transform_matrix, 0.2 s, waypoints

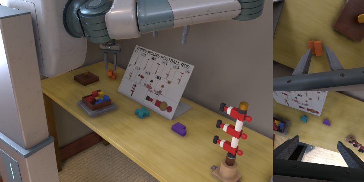R 444 -276 467, 0 0 -100, 0 -100 0, 128. L 719 303 68, 0 0 -100, -45 89 0, 46. Base. Camera -528 -828 813, 71 52 -48, 60 -80 3
right matrix: 1.000 0.000 -0.002 0.444 0.000 -1.000 0.001 -0.276 -0.002 -0.001 -1.000 0.467; gripper: 0.128
left matrix: -0.893 -0.450 -0.004 0.719 -0.450 0.893 -0.002 0.303 0.005 0.000 -1.000 0.068; gripper: 0.046
base: 0.000 0.000 0.000

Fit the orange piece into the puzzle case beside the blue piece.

left matrix: -0.893 -0.450 -0.002 0.720 -0.450 0.893 -0.001 0.303 0.003 0.000 -1.000 0.048
